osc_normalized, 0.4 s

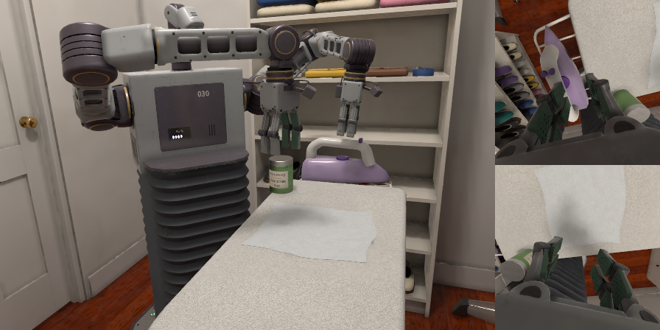R 440 126 1072, 0 0 -100, 37 -93 0, 62. L 274 444 1046, -8 -8 -99, 71 -70 0, 40. Camera 1228 -286 1283, -89 36 -28, 39 92 -4

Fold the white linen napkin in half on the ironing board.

[-0.283, 0.135, -0.492, 0.003, -0.003, 0.472, 0.43, 0.309, -0.130, -0.436, 0.095, -0.087, 0.009, 0.46]
